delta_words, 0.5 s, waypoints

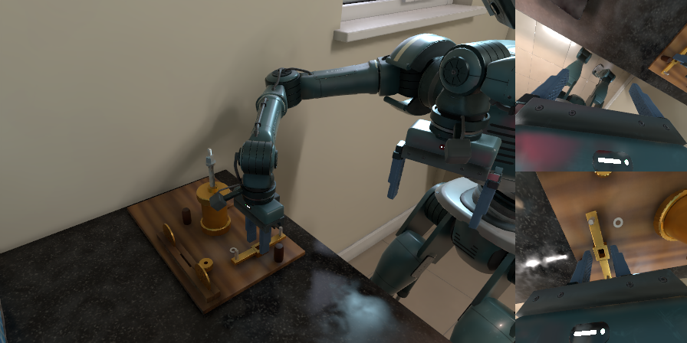R -3 541 588, -1 100 0, -60 -1 80, 34. L 266 338 451, 0 100 0, -79 0 61, 110. Base. Camera 586, 0 52 85, 100 1 0

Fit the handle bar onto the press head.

R down 18 tipaway 0 close 32 L right 0 B500500500
